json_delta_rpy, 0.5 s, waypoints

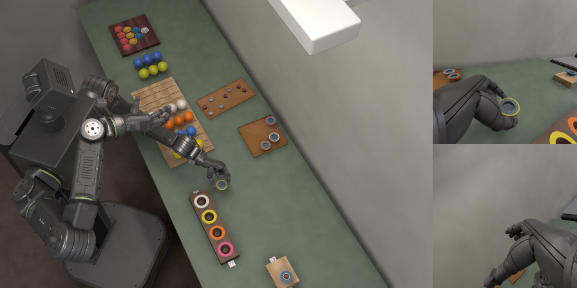R 346 112 585, 2 96 -28, 100 -3 -4, 81, tips 13 -10 103, 18 89 104, 3 90 105, -11 90 102, -24 88 86. L 520 173 79, 44 -56 -70, -81 -59 -4, 23, tips 13 -15 104, 12 -65 105, 5 -37 58, -8 -35 52, -18 -34 47. Base. Camera 844 -605 1729, -21 48 -85, 94 34 -3

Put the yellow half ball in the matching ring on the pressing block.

{"right": {"position": {"x": 0.0, "y": -0.8, "z": 0.2}, "rotation": {"roll": 0.0, "pitch": -0.1, "yaw": 0.0}}, "left": {"position": {"x": -10.4, "y": -112.2, "z": -19.5}, "rotation": {"roll": -0.1, "pitch": -0.9, "yaw": -11.3}, "grip": 0.09, "thumb": {"thumb_x": 0.2, "thumb_y": -4.7, "thumb_z": -0.6}, "index": {"index_x": 0.4, "index_y": 4.3, "index_z": -0.5}, "middle": {"middle_x": 0.0, "middle_y": 0.0, "middle_z": -0.1}, "ring": {"ring_x": 0.0, "ring_y": -0.1, "ring_z": -0.1}, "little": {"little_x": 0.2, "little_y": 0.0, "little_z": -0.1}}, "base": {"forward": 0.2, "left": -0.1, "turn_left": 0.0}}
